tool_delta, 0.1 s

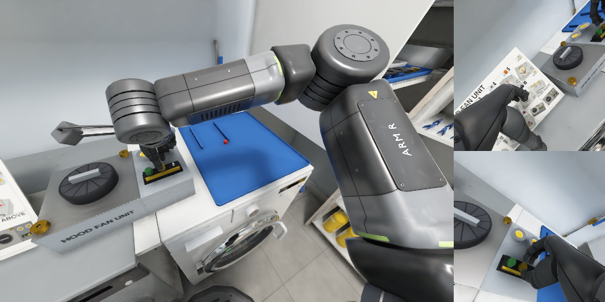R -169 305 285, 0 100 0, -35 0 93, 17, tips 15 30 125, 24 63 126, 7 63 125, -10 41 63, -22 40 57. L -487 241 26, 0 100 0, 25 0 -97, 96, tips 15 12 123, 21 -106 124, 4 -106 125, -13 -107 122, -28 -104 102. Base. Head -20 35. Camera 445, 3 67 74, 100 -5 0

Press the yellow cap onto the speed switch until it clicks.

R500500500500500500503t500499500i500501500m500501500r500500502l500500501 L500500500500500500500 B500500500
